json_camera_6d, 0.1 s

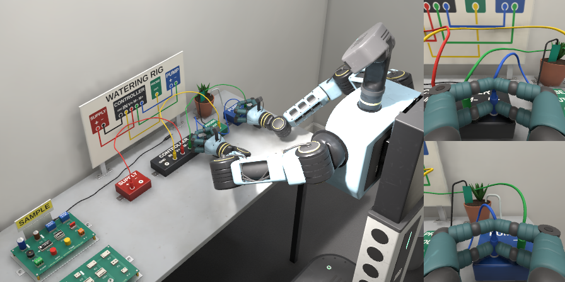R 100 -140 2159, -73 -40 56, 68 -47 56, 0, tips 19 -4 108, 19 6 108, -19 9 107, -19 -9 107. L -63 -25 2026, -73 -40 55, 68 -47 56, 0, tips 19 4 108, 19 -6 109, -19 -9 108, -19 8 108. Base. Camera 1340, -2 -77 -64
{"right": {"position": [0.100, -0.140, 2.159], "rotation": [-0.042, -0.786, -0.617, 0.682, -0.474, 0.557], "gripper": 0.000, "thumb": [0.019, -0.004, 0.108], "index": [0.019, 0.006, 0.108], "middle": [-0.019, 0.009, 0.107], "ring": [-0.019, -0.009, 0.107]}, "left": {"position": [-0.063, -0.025, 2.026], "rotation": [-0.038, -0.785, -0.619, 0.681, -0.474, 0.559], "gripper": 0.000, "thumb": [0.019, 0.004, 0.108], "index": [0.019, -0.006, 0.109], "middle": [-0.019, -0.009, 0.108], "ring": [-0.019, 0.008, 0.108]}, "base": [0.000, 0.000, 0.000]}

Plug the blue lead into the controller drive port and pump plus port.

{"right": {"position": [0.100, -0.139, 2.160], "rotation": [-0.042, -0.785, -0.618, 0.682, -0.475, 0.557], "gripper": 0.000, "thumb": [0.019, -0.011, 0.107], "index": [0.019, 0.010, 0.106], "middle": [-0.019, 0.011, 0.106], "ring": [-0.019, -0.010, 0.106]}, "left": {"position": [-0.064, -0.024, 2.028], "rotation": [-0.037, -0.783, -0.621, 0.680, -0.475, 0.558], "gripper": 0.000, "thumb": [0.019, 0.012, 0.107], "index": [0.019, -0.010, 0.106], "middle": [-0.019, -0.011, 0.106], "ring": [-0.019, 0.010, 0.106]}, "base": [0.000, 0.000, 0.000]}
